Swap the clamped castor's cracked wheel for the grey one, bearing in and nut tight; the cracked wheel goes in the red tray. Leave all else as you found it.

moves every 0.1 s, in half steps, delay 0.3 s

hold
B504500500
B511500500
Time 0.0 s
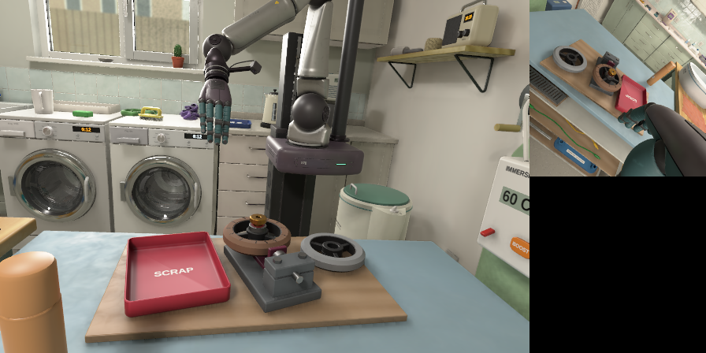C516 R477533456500600500516500401096t515488623i521606624m504606625r487607622l472604602e535433513

B517500500
B513500500
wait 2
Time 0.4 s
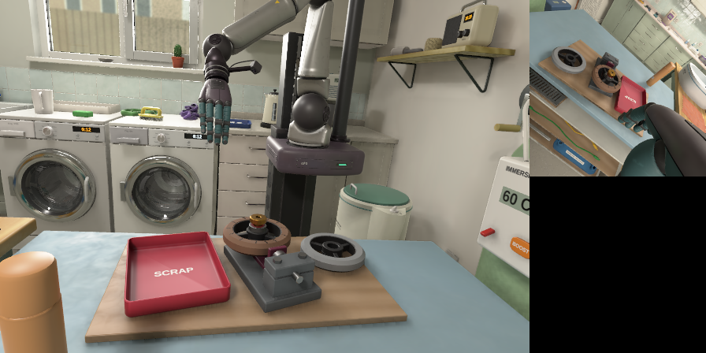C516 R477533453500600500516500401096t515488623i521606624m504606625r487607622l472604602e536433511

R506502490500502500500t500502501i500498501m500498500r500498500l500498501 B500500500
R515508468500508500500t500512501i500488501m500488500r500488500l500491505
R524516441500518500500t500511501m500488500r500488500l500492504
R530518428500532500500t500513500i500489500m500488500r500489500l501493504
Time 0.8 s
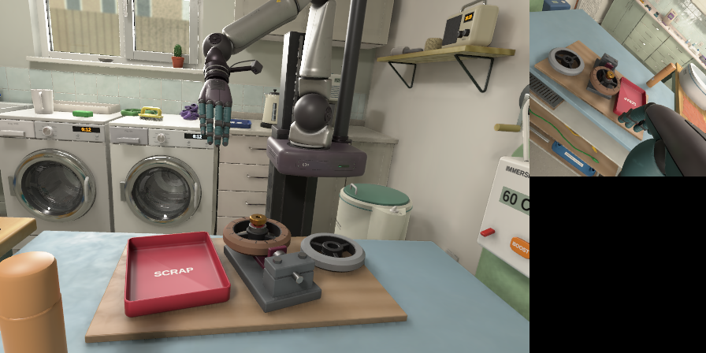C516 R478533451500600500516500401096t515488623i521606624m504606625r487607622l472604602e536433508

R532520422500540500500t500512500i500489500m500488500r500488500l501489503
R533520418500546500500t500513500i500488500m500488500r500488500l500489502
R535520416499548502500t500513500i500489500m500488500r500488500l500485501
R535520416499550502500t500511500i500489500m500488500r500488500
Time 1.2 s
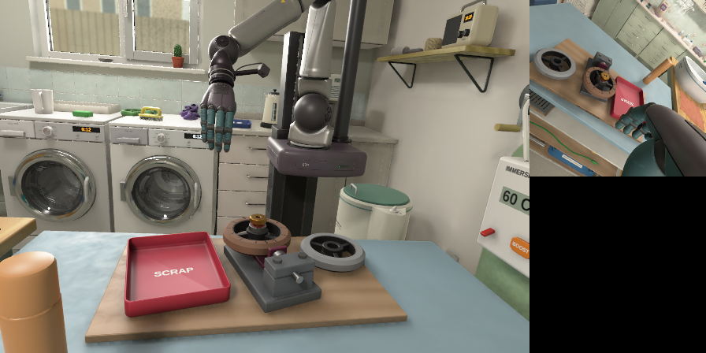C516 R481535442500600501505501400073t515503624i521591626m504592625r488592622l473593608e537433507

R533522418499550502500t500508499i500496499m500498499r500494500l500496500
R535520416499550502500t500501500i500496500m500496500r500496500l500498500
R532520417497550500500t500503500i500497500m500498500
R533518418497548500500t500501500i500498500
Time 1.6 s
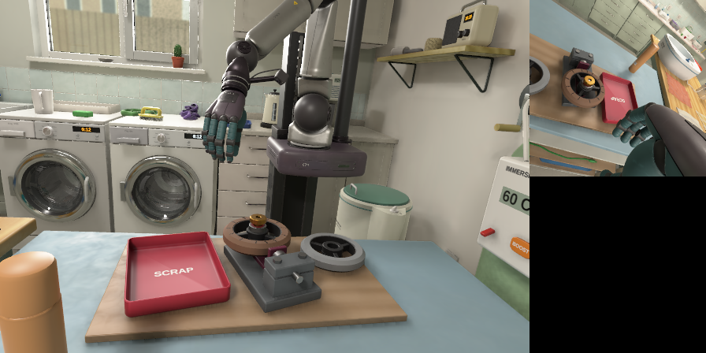C516 R487539429500600501478501402043t515518624i521576626m504576625r488576622l473577609e537433506

R531518424497544500500t501510498i500495499m500498499
R527516431497540500500t500499500i500500501m500499500
R525514437499538502500i500501500
R525514437500538500500t499496501i500502500
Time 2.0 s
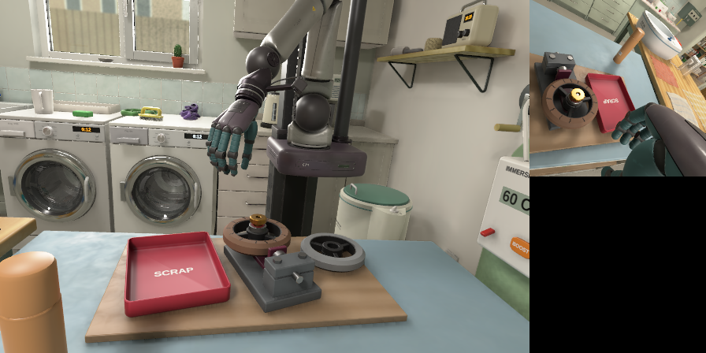C516 R492543416500600501453501411037t515521624i521573625m504574625r488574622l473576609e540434498

R527512434499540502500
R527510434499536502500e681622389
R525508440497530503500e668638402
R523506446499524502500e648654413
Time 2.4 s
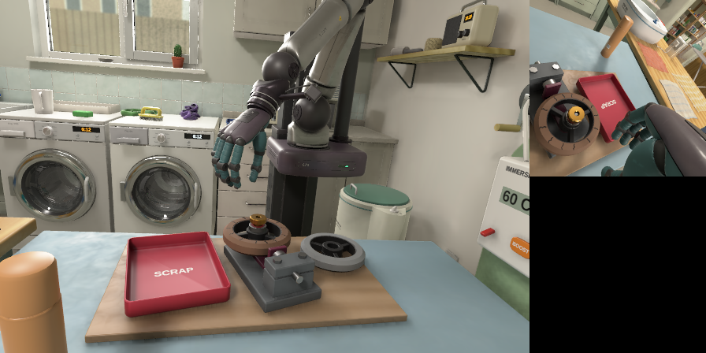C516 R496546405501600501435502424037t515521624i521573625m504573625r488574622l473576609e555439483

R520508452497520500500e634680417
R520508452497514500500e610690423
R520510452e583688434
R517508462e552644455
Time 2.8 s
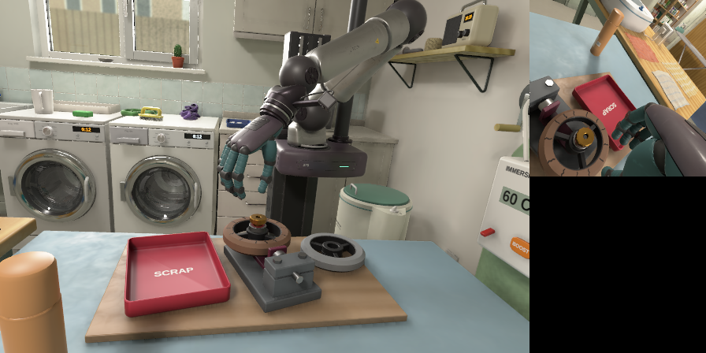C516 R499548396500600501423501436037t515521624i521573625m504573625r488574622l473576609e581459466

hold
hold
hold
hold
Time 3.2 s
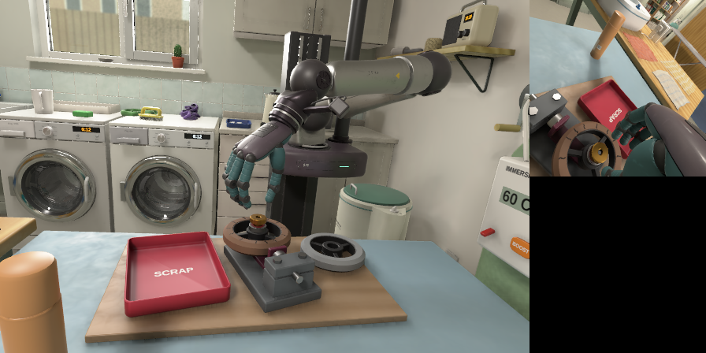C516 R502549389500600500420500440037t515521624i521573625m504573625r488574622l473576609e597488455

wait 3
R497498503
hold
hold
R497510500
R497522497
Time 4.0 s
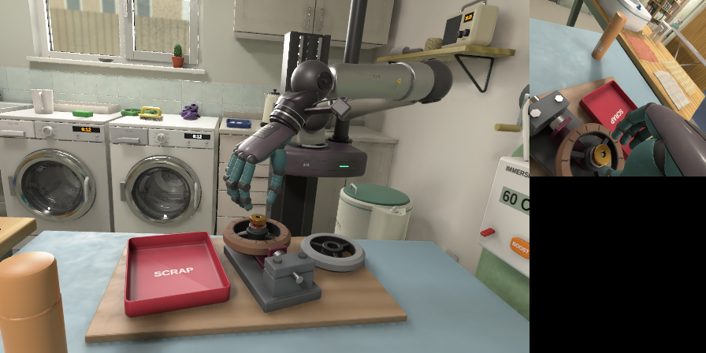C516 R503549388500600500420500440037t515521624i521573625m504573625r488574622l473576609e598492454

R498534496
R498536496
R498532499
R497524500
R499514502
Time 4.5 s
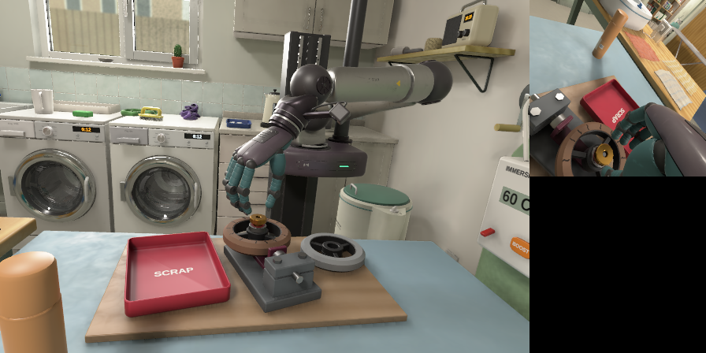C516 R502552388500600500420500440037t515521624i521573625m504573625r488574622l473576609e597493453

hold
R499502502
hold
hold
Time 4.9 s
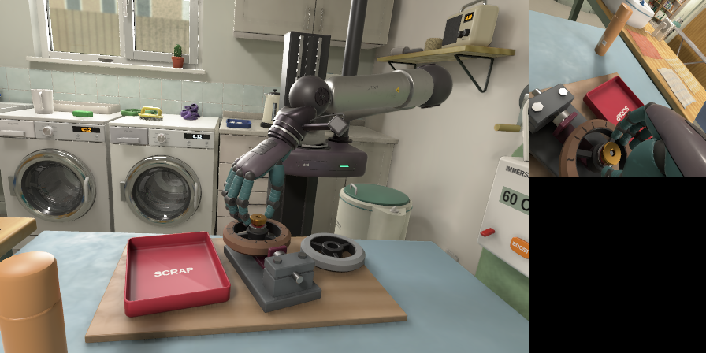C516 R502556387500600500420500440037t515521624i521573625m504573625r488574622l473576609e597495452

Rt500512500i500489500m500488500r500488500l500488500
hold
Rt500505500i500495500m500496500r500494500l500494500
Rt501507498i500499499m500503499r500499500
Rt502518494i500493497m500501498
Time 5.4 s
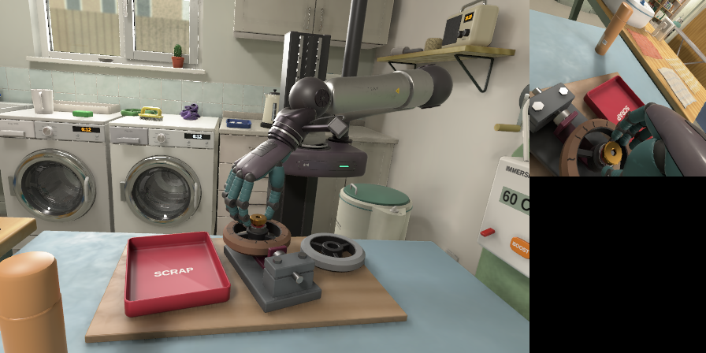C516 R502557387500600500420500440032t515524624i521570625m504570625r487571622l472572609e597495452

Rt503527490i499488496m500496498
R497498500500496500500i499488496
R496498499500490500500t503526490i499484495m500494499r500498500l500497500
R496498499500482500500
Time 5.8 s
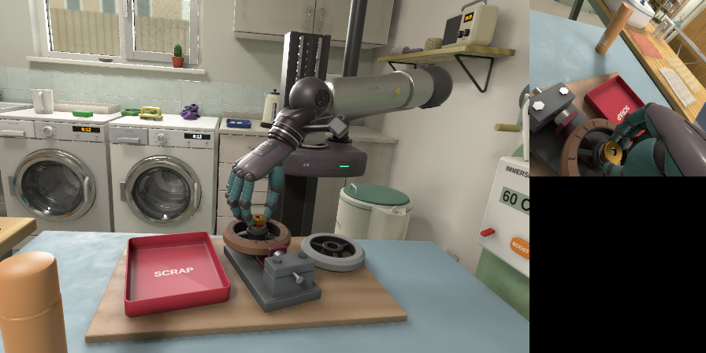C516 R503557388500600500420500440023t515528624i521566625m504566624r487564622l472566609e597495452

R497498497500472500500
R497498497500462500500
R497498497498452499500
R497498497498438499500
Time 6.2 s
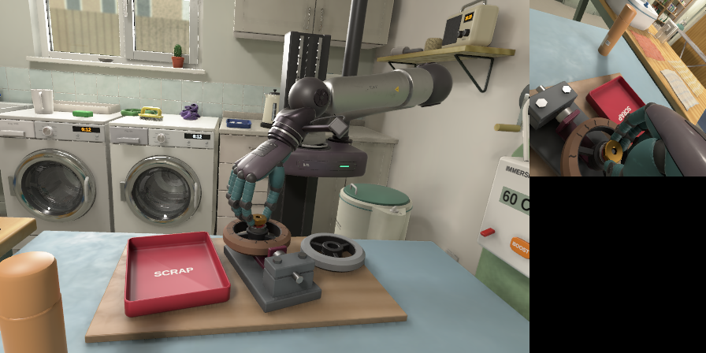C516 R503557388500600500423500436021t515529624i521567625m504563624r487562622l472564609e597493452

R497498497498422499500e435434487
R497498497497418500500t498526490m501498499
R500496497497426500500
R500496497497438500500
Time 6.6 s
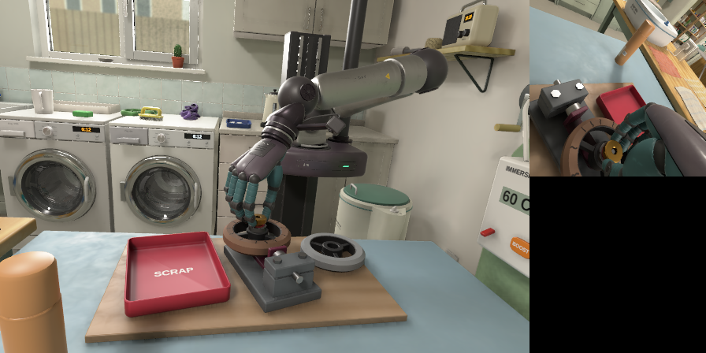C516 R503557388500600501440501420020t518529624i520567625m504562624r487562622l472563609e592485452

R498498499497446500500
R498498499498450499500m500495498
R498498499498450499500
R498498499500434500500
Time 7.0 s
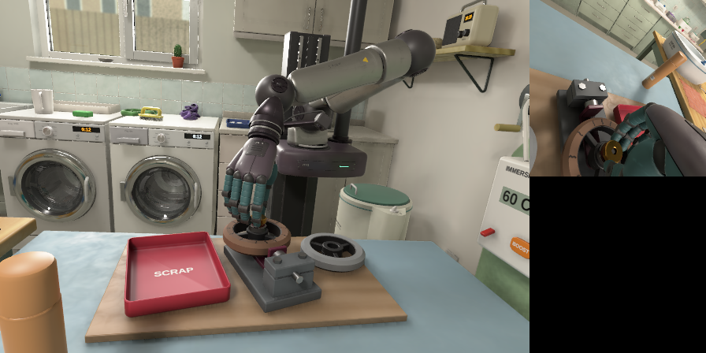C516 R503557388500600501476501403021t514529624i521567625m504564624r487562622l472563609e582477450

R498498499500408500500e415498464
R500498497500382500500
R500498500498364499500
R500496500500358497500e387532451
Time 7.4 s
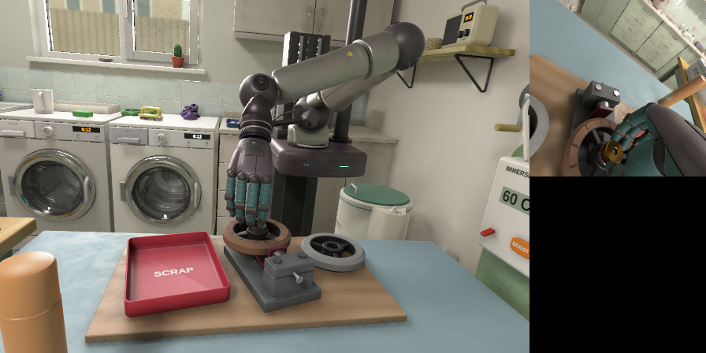C516 R503557387500600501504501400021t513530624i521566625m504564624r487562622l472563609e574475447

R500496500500356497500
R502498501500354497500e403542462
R502498504501354496500e400522478
R502498504501354496500t504526491e396504493
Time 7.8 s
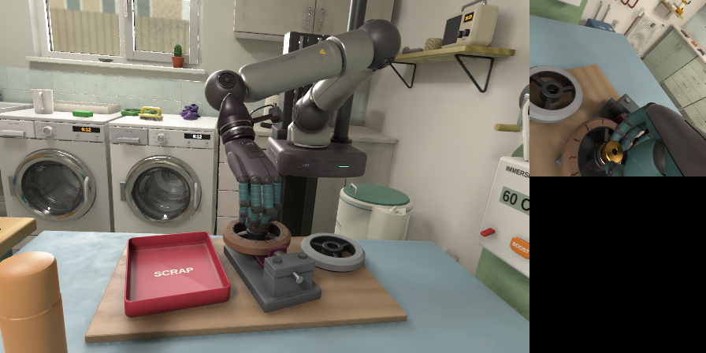C516 R503557387499600501566501424021t513529624i521566625m504564624r487562622l472563609e558476440

R500498503500356497500e410504497
R500496503500356497500e432512497
R500496503498356499500t506526491i500485496m501494498
R499496504500356500500
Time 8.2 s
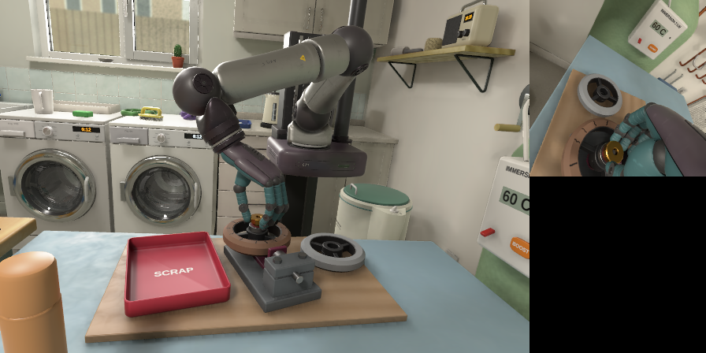C516 R503557387499600501600501493021t512529624i521566625m504564624r487562622l472563609e542481436

R499498504500354500500
R499498504503356500500
R499498504503356500500t507526491e588510499
R499498504503356500500e621510506
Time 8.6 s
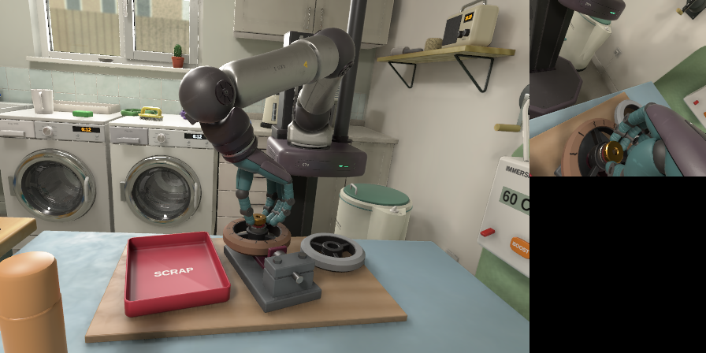C516 R503557387500600499575501566021t512529624i522566625m504564624r487562622l472563609e535483434

R499498504502356501500e654518516
R496498505502356501500e674530528
R496498505502356501500e681542541
R495498503502356501500e676552553
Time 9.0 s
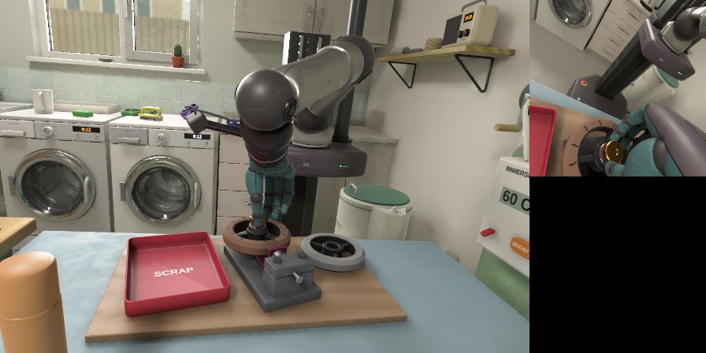C516 R503557387501600499506501600021t513529624i522566625m504564624r487562622l472563609e548485434

R495498503500356503500e662556563
R494496500497356503500e632522571
R494496500497356503500
R494496500497364503500
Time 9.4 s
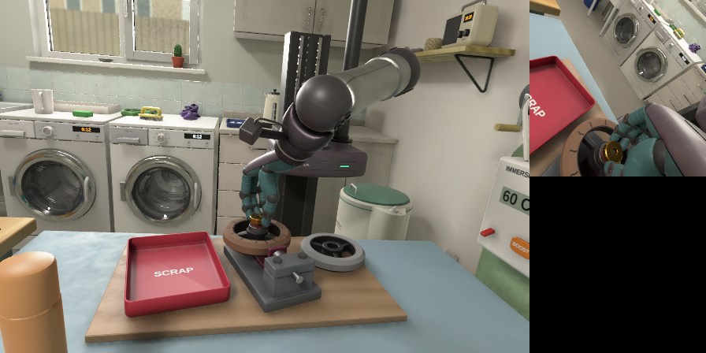C516 R503557387502600500434501575021t514529624i522566625m505563624r487562622l472563609e575490439

R494498500497382503500t507526490m500494497
R496498502499412504500
R497498500497448503500
hold
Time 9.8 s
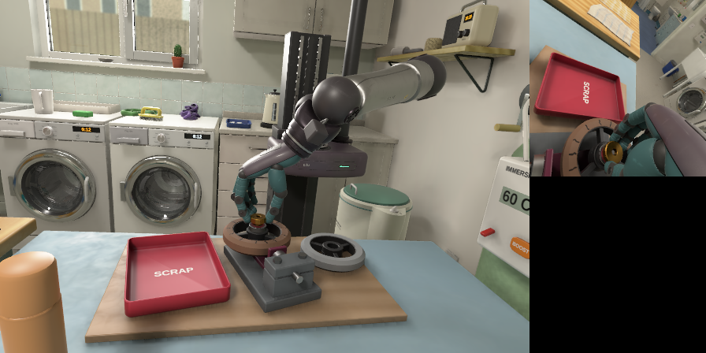C516 R503556388502600501400502506021t514529624i522566625m505563624r487562622l472563609e591488450

hold
hold
hold
hold
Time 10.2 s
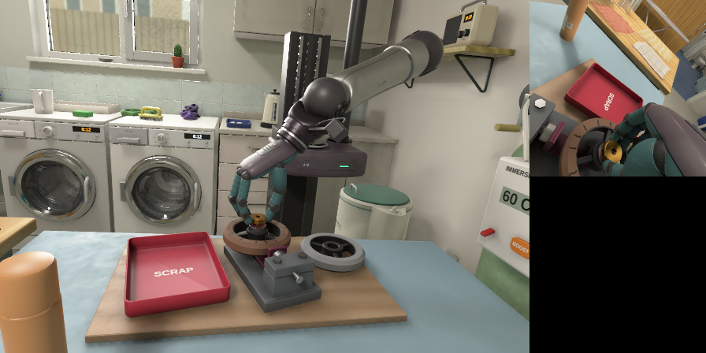C516 R503556388500600501405500468021t516529624i522566626m504563623r487562622l472563609e590477456

R499500502500500500500t503526491i498484495
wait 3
R497498500498508499500t502516495i500490497m500497499
R497498497498518499500t500503500i500498500m500499500
R497498497498540499500t500498500i500502500m500502500r500502500l500502500
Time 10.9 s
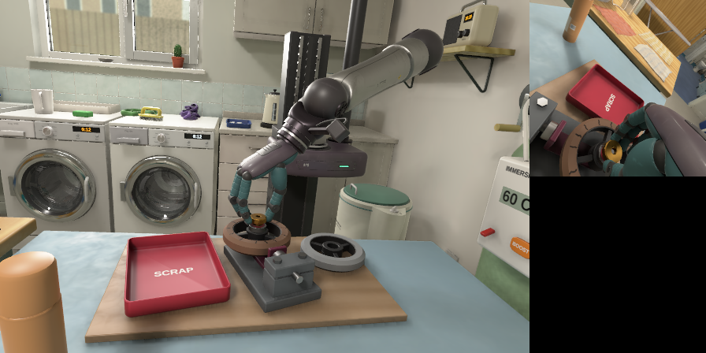C516 R503556388499600500406499467021t516529624i520566626m504563623r487562622l472563609e590476456

R497498497500564500500t501497500i500504500m500504500r500504500l500504500
R498498499500594500500t501495500i500506500m500506500r500509500l500509500
R497500500500618500500i500503500m500505501r500508500l500509500
R499500502500636500500
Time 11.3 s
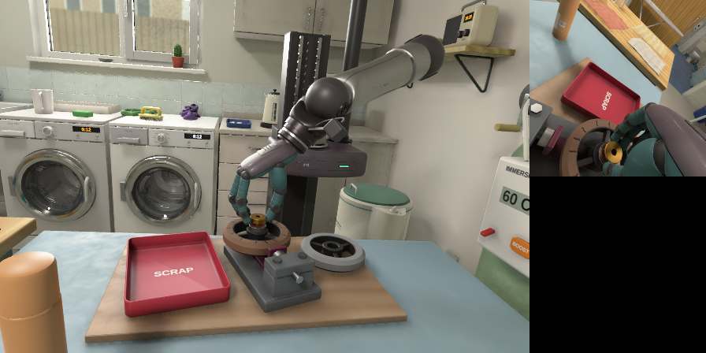C516 R503556388500600500402500479025t515526625i521568626m504564624r487563622l472564609e591479455

R499500504500644500500t499500500m500502501l500502500
R499500504503646500500
R499500504503644500500
R499498504503630500500
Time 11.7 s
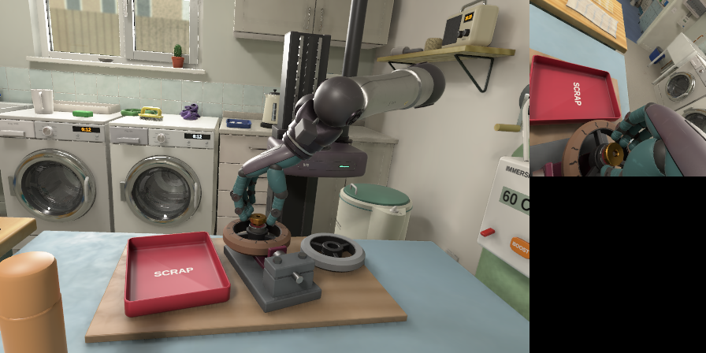C516 R503556387500600499408501540034t516522625i521572626m504570625r487572622l472574610e590495446

R499498504501614498500
R499498504501602498500i500499500e384476469
R499500504501598498500e374434487
R497498503500596497500e361406502
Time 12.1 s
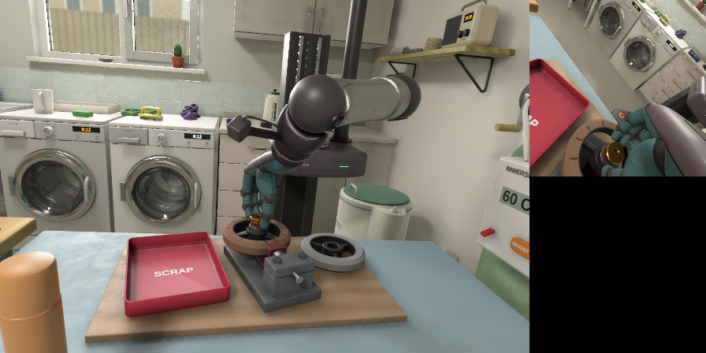C516 R503557387499600500460500592034t515522625i521572626m504571625r487572622l472574610e572502434

R499492502498594499500e365412511
R501492498498604499500e379434515
R503492500500620500500e403456515
R502496501500634500500
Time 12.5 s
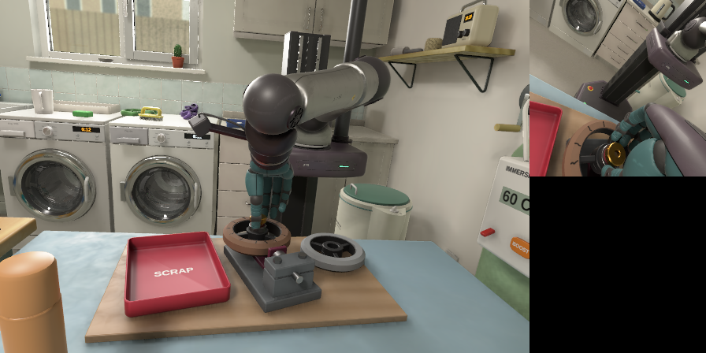C516 R502557388500600500513500599033t515522625i521571626m504571625r487572622l472574610e554495431

R502496501500642497500
R502498501500644497500
R500498500498646499500
R500498500500646500500
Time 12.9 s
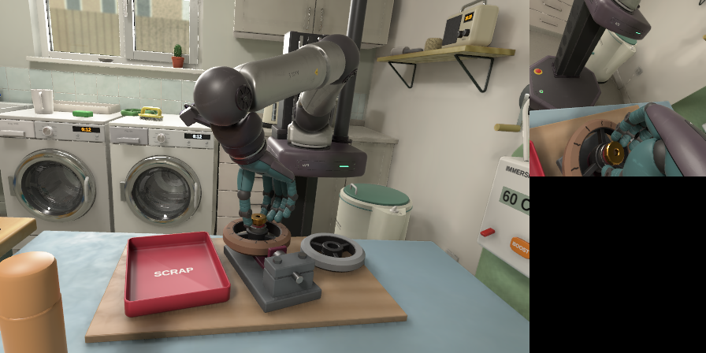C516 R503557387499600500570501571033t515522625i521571626m504571625r487572622l472574610e537485433

R499498502500648500500
R500496503498646499500
R497496503498646499500
R497498503498646499500
